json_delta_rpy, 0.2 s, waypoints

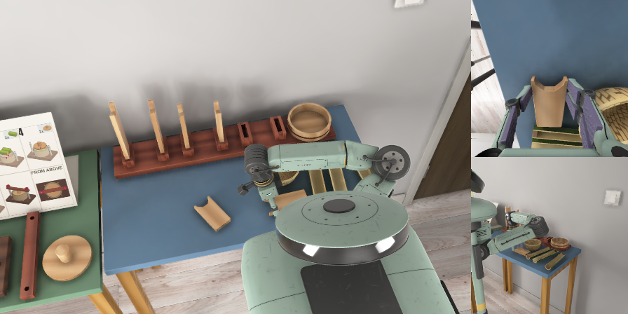R 521 30 36, 0 -21 -98, 100 4 -1, 61. Base. Camera -281 249 1341, 61 -8 -79, -19 -98 -5

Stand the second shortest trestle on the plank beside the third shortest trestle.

{"arm": {"position": {"x": 4.3, "y": 5.2, "z": 30.0}, "rotation": {"roll": 2.3, "pitch": 2.1, "yaw": 0.5}, "grip": 0.43}, "base": {"forward": -0.1, "left": 0.0, "turn_left": 0.0}}
